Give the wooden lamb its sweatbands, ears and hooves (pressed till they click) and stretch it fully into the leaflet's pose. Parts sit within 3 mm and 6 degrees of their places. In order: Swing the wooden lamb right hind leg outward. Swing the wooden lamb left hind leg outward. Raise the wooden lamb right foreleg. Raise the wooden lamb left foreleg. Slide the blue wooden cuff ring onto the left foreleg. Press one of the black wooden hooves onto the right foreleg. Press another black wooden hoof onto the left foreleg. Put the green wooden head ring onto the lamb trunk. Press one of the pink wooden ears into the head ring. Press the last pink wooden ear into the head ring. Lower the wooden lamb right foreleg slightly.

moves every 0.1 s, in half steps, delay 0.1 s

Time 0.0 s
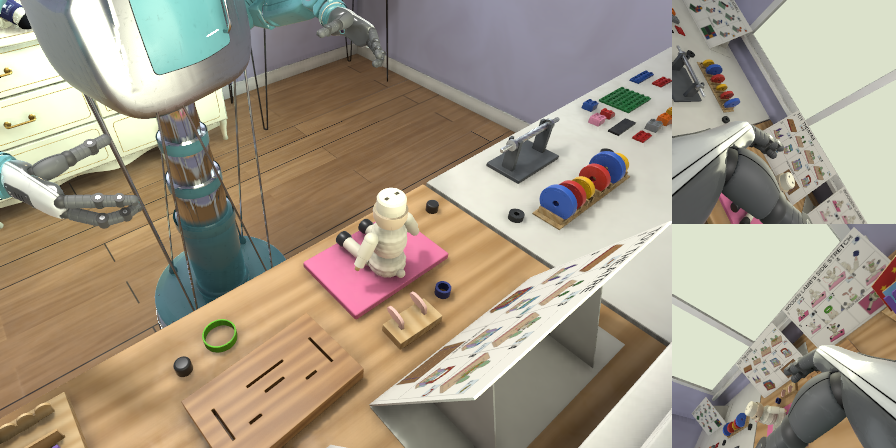C544 R423597380584503554549535420096t515488623i521606624m504606625e332596436 L508591472479499402408466521096t515512623i521394624m504394625e442605569

hold
L507500490504502495500
L517502472511504491500
L528504452517506485500
L536506438524508478500
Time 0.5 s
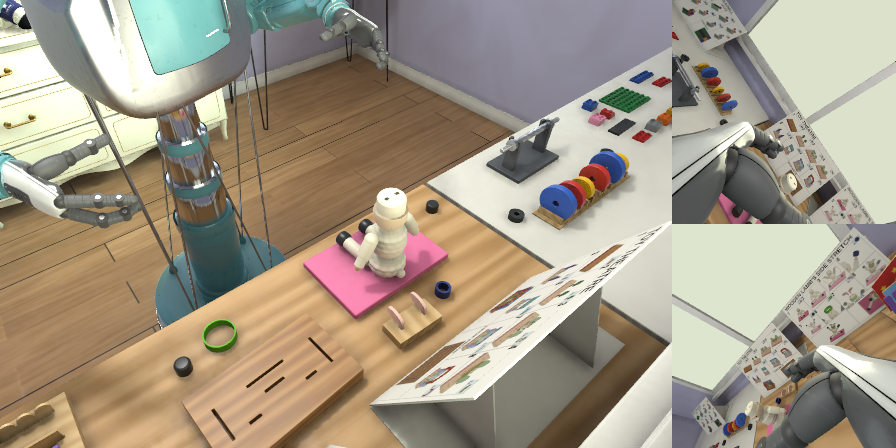C544 R423597380584503554549535420096t515488623i521606624m504606625e332596436 L511592466476507403407471521096t515512623i521394624m504394625e448607564

L541506431527508475500
L544506428527508475500
L542506427527508475500
L539506429527510475500
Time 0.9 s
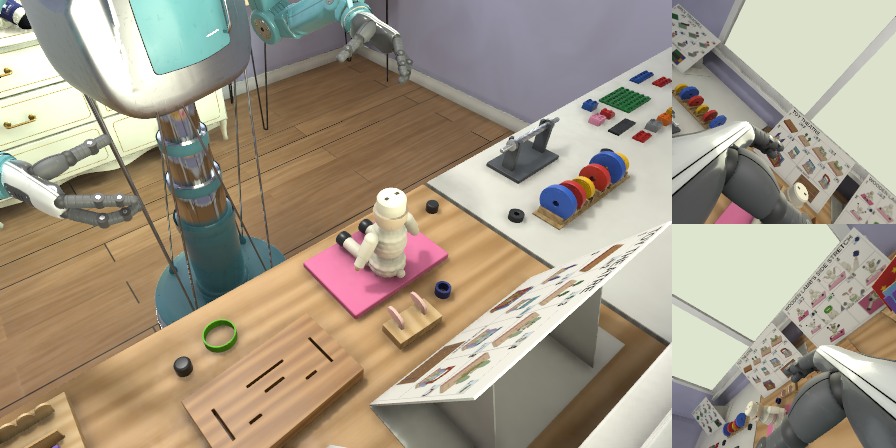C544 R423597380584503554549535420096t515488623i521606624m504606625e332596436 L520594451473530409404484523096t515512623i521394624m504394625e465607551

L539506429527510475500
L541506429527508475500
L535504436524506478500
L526504450520506483500
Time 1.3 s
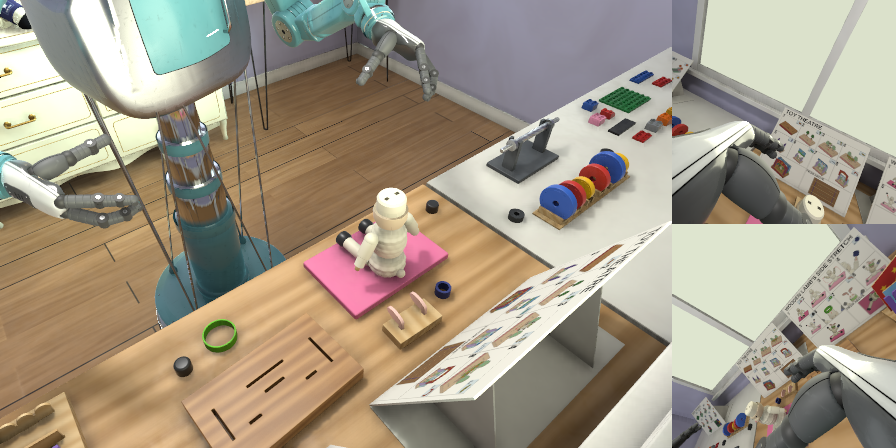C544 R423597380584503554549535420096t515488623i521606624m504606625e332596436 L528596436475552418404497528096t515512623i521394624m504394625e479603537

L516502469512504489500
hold
L503500499501500498500
hold
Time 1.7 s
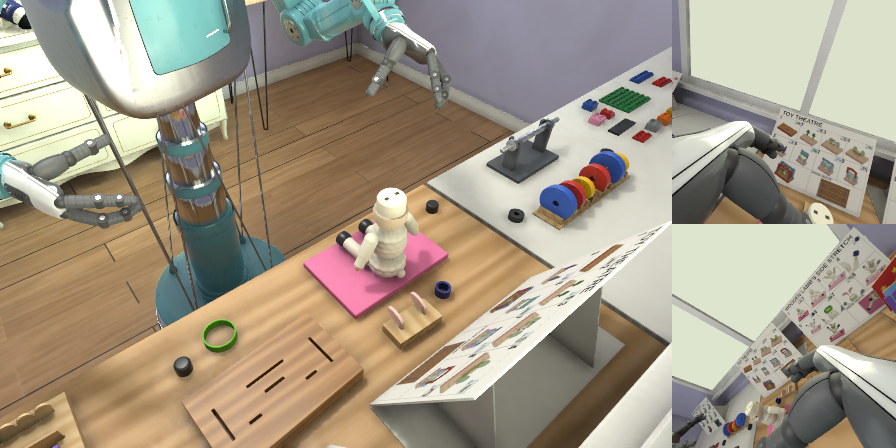C544 R423597380584503554550535420096t515488623i521606624m504606625e332597436 L530597432476558422404500529096t515512623i521394624m504394625e482601533

L500500500
R500504500 L500506500
R500516500e500514500 L500518500e494520494
R500532500e500530500 L500532500e491540489
R501546498e500540500 L500546500e490550491
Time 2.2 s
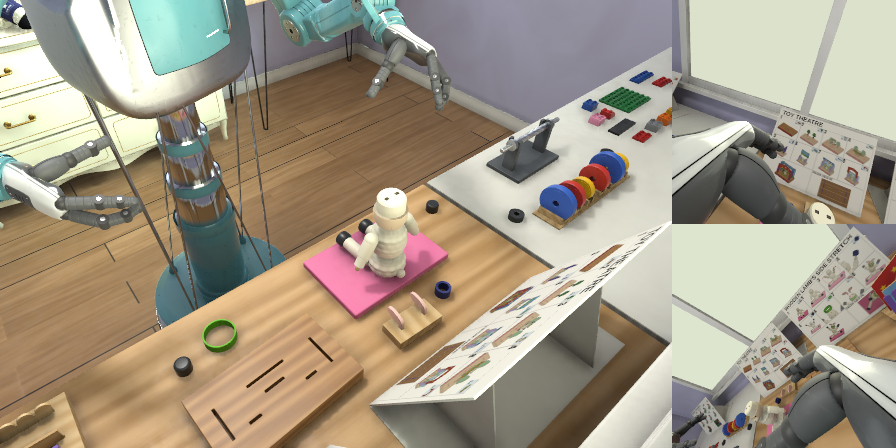C544 R423600380584503554549535420096t515488623i521606624m504606625e333600436 L530600432476557422404500529096t515512623i521394624m504394625e481605532

R501552498e504542501 L501554498e490550493
R500552500e503542503 L500552500e491548495
R500544500e502540501 L500544500e495546494
R500540500e502538501 L500540500e499546496
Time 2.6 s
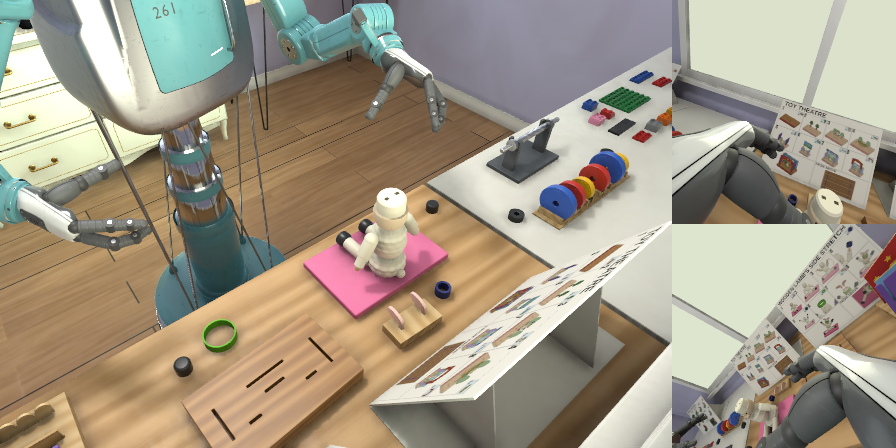C544 R423611380584503554550535420096t515488623i521606624m504606625e333608436 L530611432476558422404500529096t515512623i521394624m504394625e479616531

R500542500e502538501 L500542500e497546495
R500540500e502538501 L500538500e498546493
R500538500e502538501 L500538500e498546493
R500540500e501538503 L500540500e498546493
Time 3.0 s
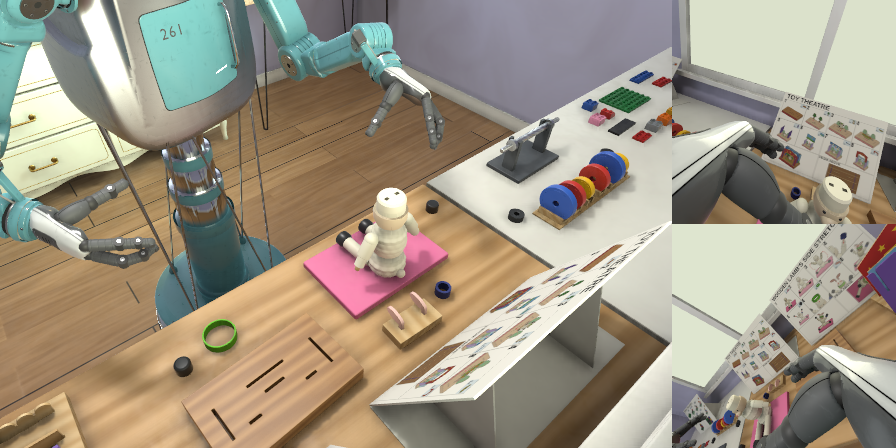C544 R423619380584503554550535420096t515488623i521606624m504606625e334617436 L530619432476557422404500529096t515512623i521394624m504394625e479626530

R500536500e501538503 L500536500e498546493
R499526502e500534500 L500524500e501544490
Le501526492
hold
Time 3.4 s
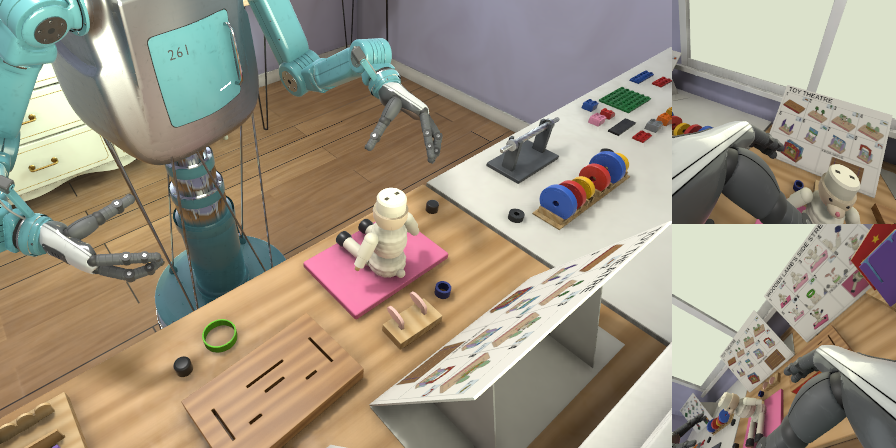C544 R423626380584503554549535420096t515488623i521606624m504606625e334623436 L530626432476557422404500529096t515512623i521394624m504394625e479633529

hold
hold
hold
L500502500
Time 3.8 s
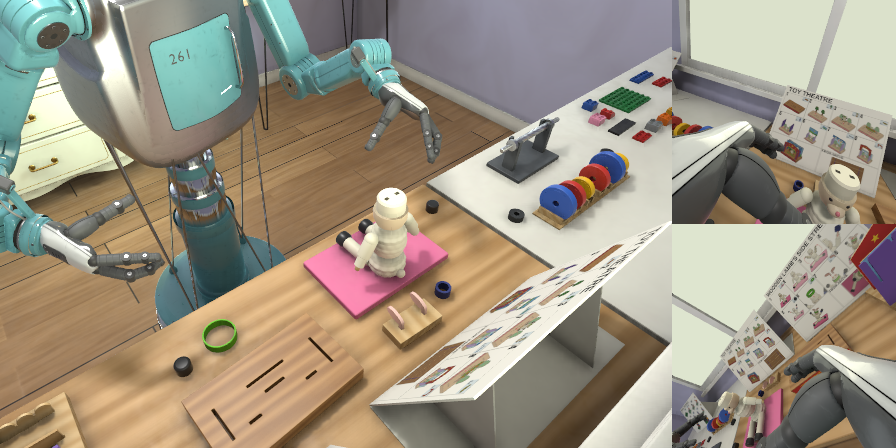C544 R423626380584503554550535420096t515488623i521606624m504606625e333623436 L530626432476557422404500529096t515512623i521394624m504394625e479634528

Li499500500m500505500
Li497500500m500529496
Li496500500m501554477
Li495500500m502553460
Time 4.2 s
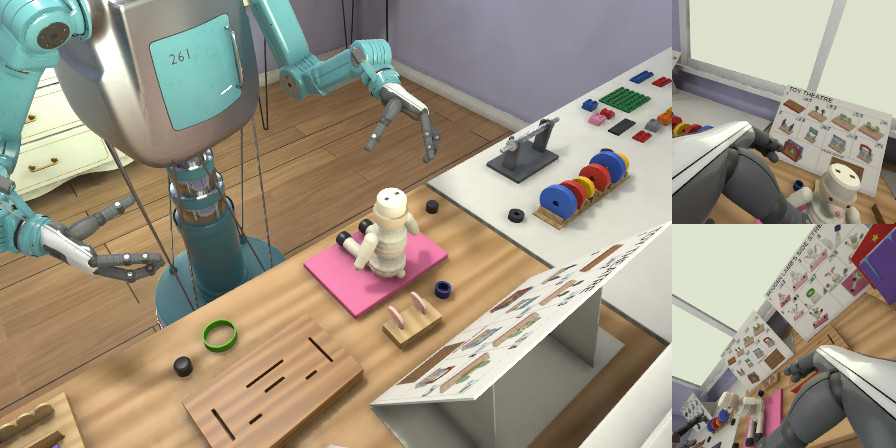C544 R423626380584503554550535420096t515488623i521606624m504606625e334623436 L530626432476557422404500529094t515512623i519394624m504412624e479634528

Lm502532455
Lm501511470
Lm500501489
Lm500501496
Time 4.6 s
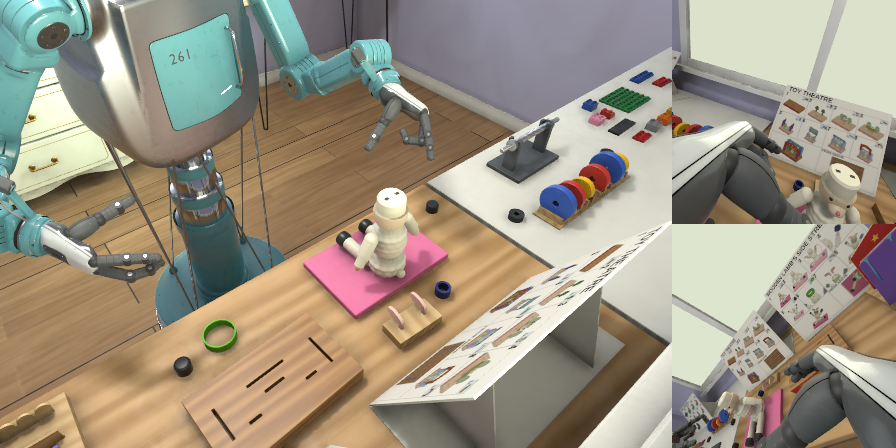C544 R423626380584503554550535420096t515488623i521606624m504606625e334623436 L530626432476557422404500529072t515512623i515395624m506456576e479634528

hold
hold
Rm500498500
Ri498500500m500481499
Ri496500500m500456485
